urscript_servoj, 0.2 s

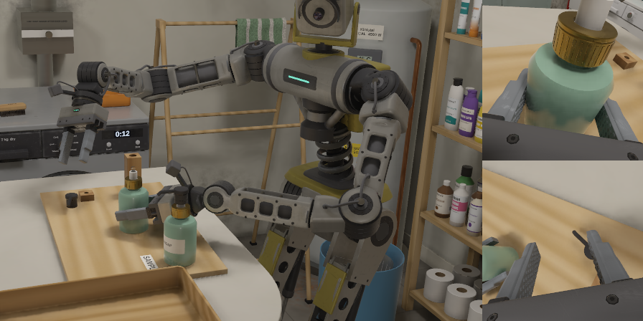R joints 68 39 -54 81 -104 70 14, 614 -178 134, 45 42 -79, 38 -89 -25, 52. L joints 42 28 -60 92 -139 18 9, 565 -18 56, 64 -72 -26, -75 -66 0, 63. Torso joints 429. Base. Camera 1234 1238 653, -58 -75 -32, -80 60 4
servoj([1.1794, 0.6892, -0.9476, 1.4073, -1.8226, 1.2144, 0.2407]) # right
rq_move(134) # right
servoj([0.7346, 0.4915, -1.0491, 1.5997, -2.4324, 0.3124, 0.1525]) # left
rq_move(110) # left
set_torso([0.429])
set_base([0.000, 0.000, 0.0000])

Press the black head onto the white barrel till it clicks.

servoj([1.0797, 0.7474, -0.9360, 1.4300, -1.7964, 1.0584, -0.0943]) # right
servoj([0.7351, 0.4902, -1.0492, 1.5981, -2.4328, 0.3127, 0.1523]) # left
rq_move(133) # left
set_base([0.000, 0.000, 0.0001])
